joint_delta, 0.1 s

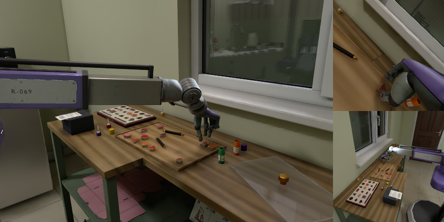R joints 7 83 189 25 -52 -42, 811 -23 50, 3 2 -100, 91 41 4, 32, tips 15 24 122, 24 71 123, 7 71 123, -9 32 78, -18 32 70. Torso joints 584. Base. Camera 307 -787 429, 40 87 -29, 90 -43 -3

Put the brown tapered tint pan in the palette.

R500498501495502500499t500500500i500500500m500500500r500500499l500500500 B500500500
